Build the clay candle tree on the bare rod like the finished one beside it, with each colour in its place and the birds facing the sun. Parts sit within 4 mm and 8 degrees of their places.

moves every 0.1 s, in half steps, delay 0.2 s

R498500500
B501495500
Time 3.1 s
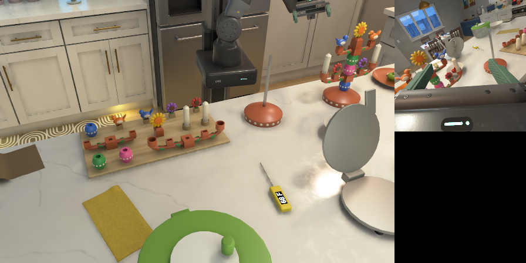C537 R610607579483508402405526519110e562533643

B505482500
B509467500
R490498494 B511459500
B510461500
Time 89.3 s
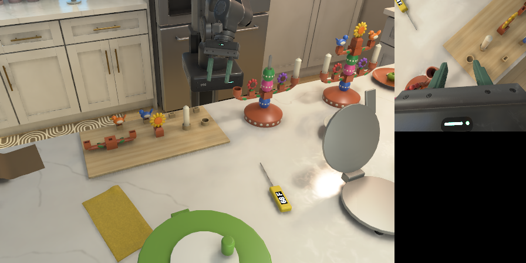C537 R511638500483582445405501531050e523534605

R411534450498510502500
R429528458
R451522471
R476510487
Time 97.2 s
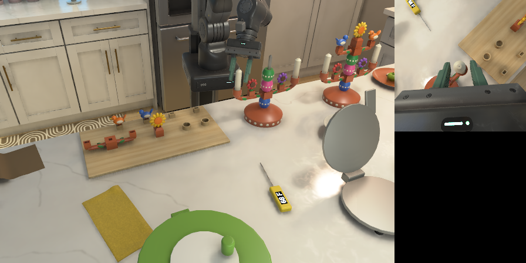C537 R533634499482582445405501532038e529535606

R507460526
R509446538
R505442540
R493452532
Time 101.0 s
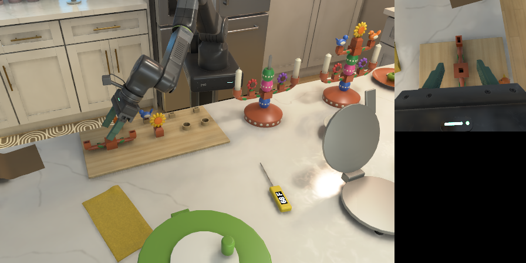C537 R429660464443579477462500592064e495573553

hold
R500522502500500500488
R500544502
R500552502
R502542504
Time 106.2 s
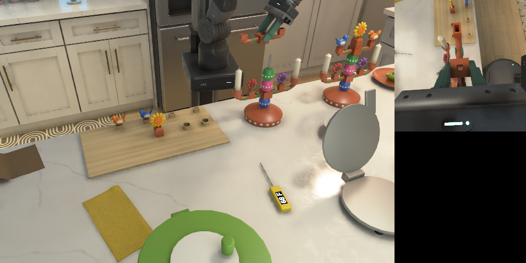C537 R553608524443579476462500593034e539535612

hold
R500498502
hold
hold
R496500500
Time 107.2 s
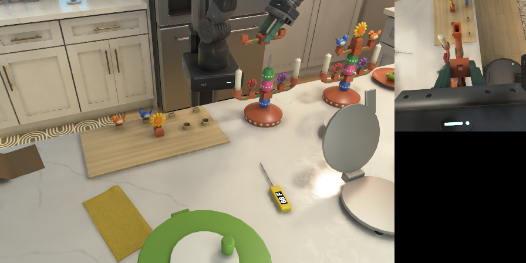C537 R553608524443579477462500593034e539535612

R513498464
R517500452
R517502452500500502500
R515504462
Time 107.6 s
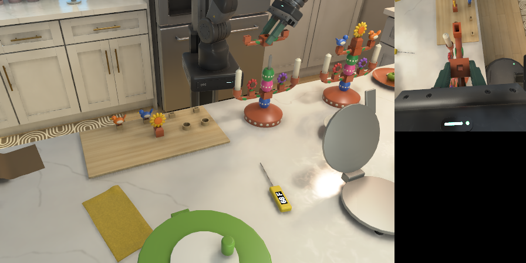C537 R555608518443579477462500593034e543537607

R511508472
R504514486
R500520496
R498522502
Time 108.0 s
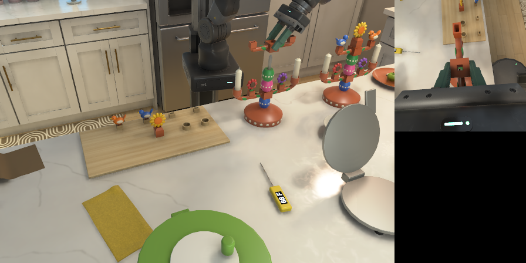C537 R558610511442578477462500593034e547540601

R498524502
R498532502
R498542502
R498546502
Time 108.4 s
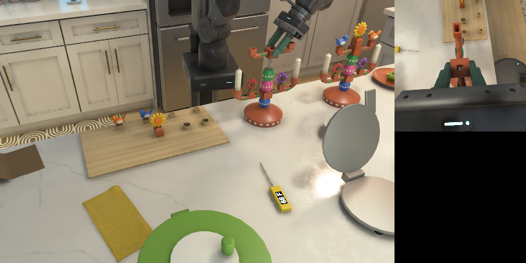C537 R558616511442578477462500593034e548541599

R498542502
R498524504
hold
hold
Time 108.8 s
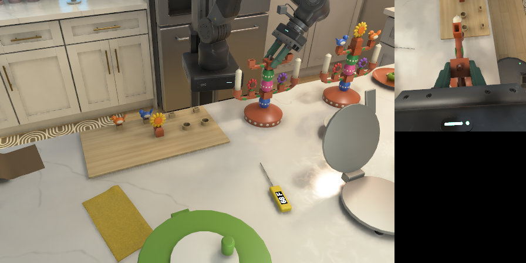C537 R558625511442578477462500593034e550542597

hold
hold
hold
R498498502
hold
hold
R498498502500500500518
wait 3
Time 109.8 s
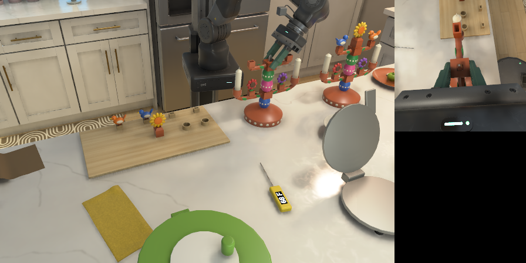C537 R558625511443578477462500593034e550542597

hold
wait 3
R510482506
R518466510
R512466508
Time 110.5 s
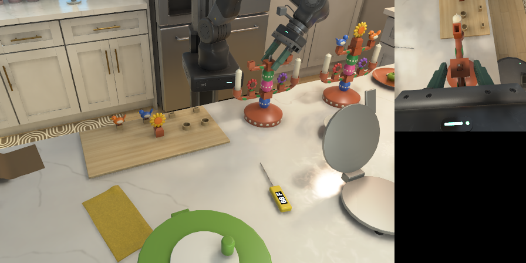C537 R559624511442578477462500593052e550542597

R492476500
R460478485
R431476474
R409478468
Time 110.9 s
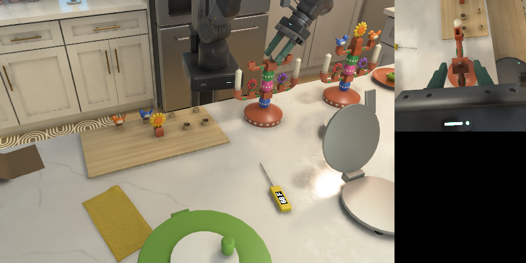C537 R557618510442578477462500593052e548541599

R401484464
R397490464
R397496464500498500497
R397504464
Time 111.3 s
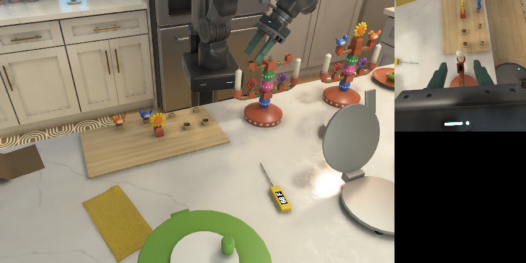C537 R537615502443579477462500593052e540540597

R397510466
R399518468500500500496
R399524470500502500496
R401532470498502498500
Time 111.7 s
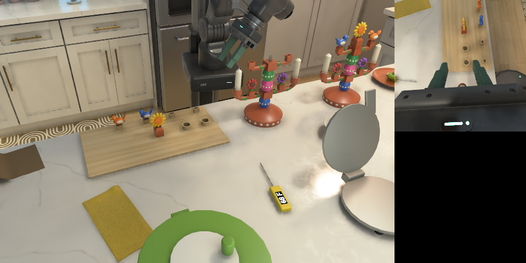C537 R515617494443579477462499592047e533540592

R405538472498500498500
R409546474500500498500
R411552476500500498500
R414560478500500498500
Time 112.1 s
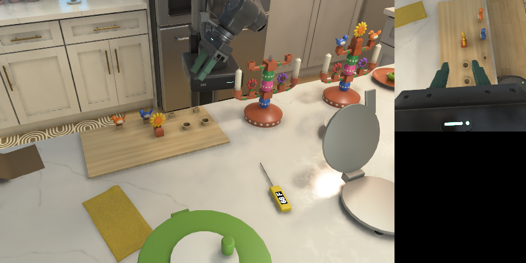C537 R493626487444580478462500593045e526543585

R416564480500500498497
R420566480
R426564482
R440552487
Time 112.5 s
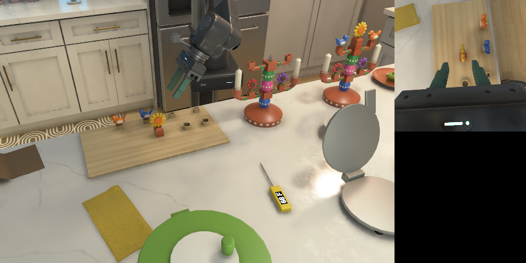C537 R475640482446581478463500593045e518549575

R458534491
R480514496
R494502500
hold
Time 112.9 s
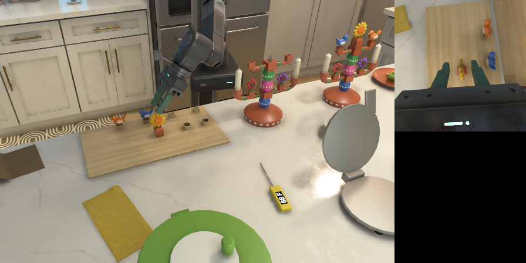C537 R465648479446581478463500593042e514554569

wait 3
R504498502
R506498502
hold
hold
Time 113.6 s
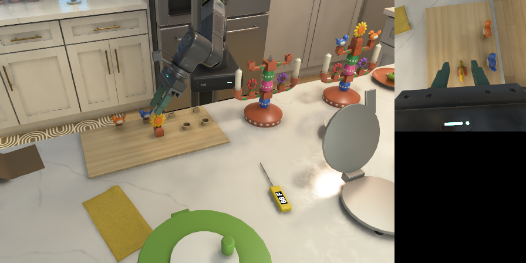C537 R465648479446581478462500593042e514554569

hold
R498514504500500500488
R498532504
R500544502
R500544502500498500500
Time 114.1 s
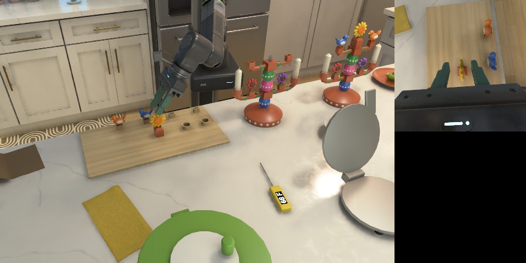C537 R465651479446581478462500593042e514555567

R500538502
R502530502
R502516502
hold
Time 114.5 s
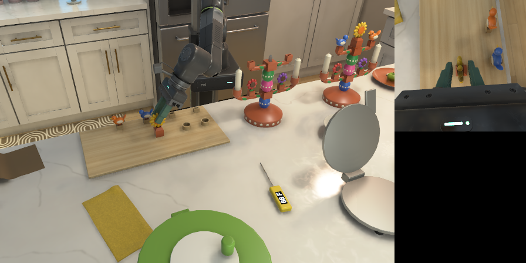C537 R465660479446581478462500592030e513558564

hold
R502498504500500500470
hold
hold
hold
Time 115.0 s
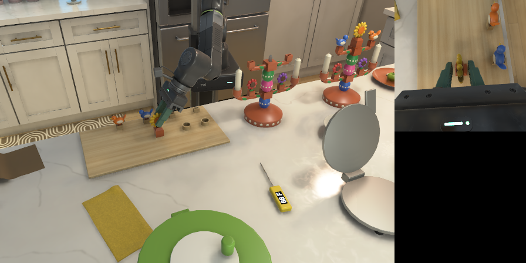C537 R465661479446581478462500592030e513558563

hold
R500498502
hold
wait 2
R502476502
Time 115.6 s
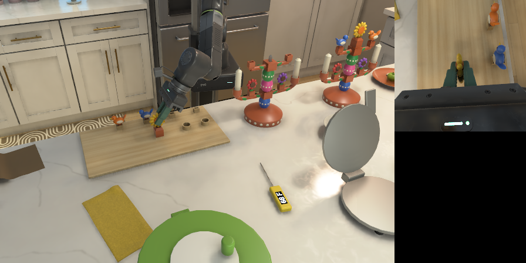C537 R465661479446581478462500592011e513558563

R506450502
R518426506
R532414511
R552414517
R567422524
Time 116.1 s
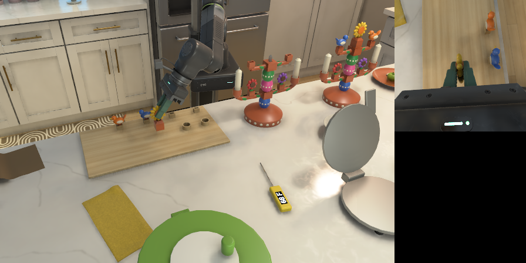C537 R468650480446581478462500592011e515552570

R577430528
R581438530
R581440532
R581442532
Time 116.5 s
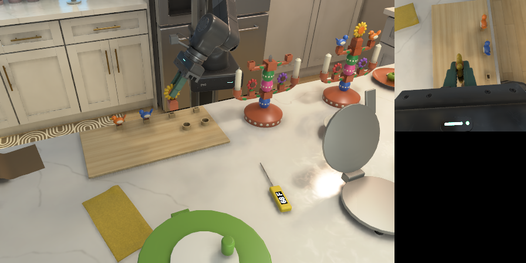C537 R483634485446581478462500592011e522545581

R581442534
R581440534
R579438536
R577438536
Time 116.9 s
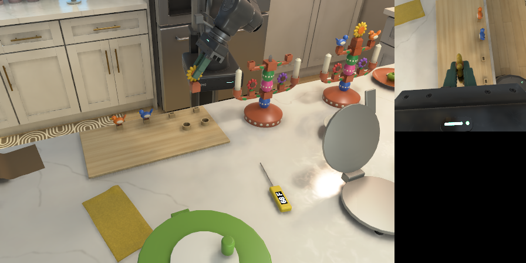C537 R500621492446581478462500592011e528540591

R579438536
R581440536
R585448534
R587456532
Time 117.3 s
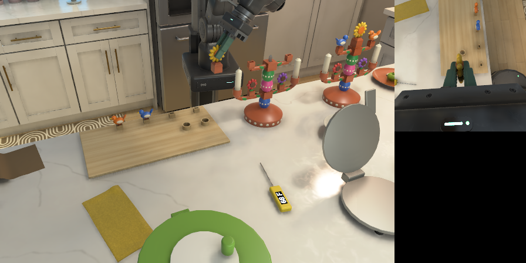C537 R518608499446581478462500592011e532537600

R593468530
R597480528
R597490526
R593500524
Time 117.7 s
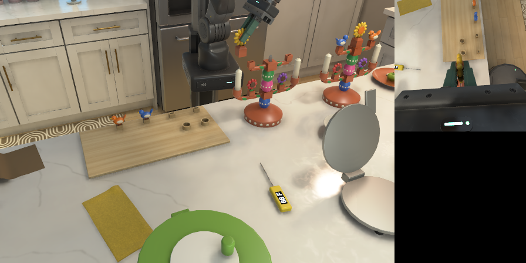C537 R538600506446581477462500592011e538537603

R576504518
R552504513
R524502507
hold
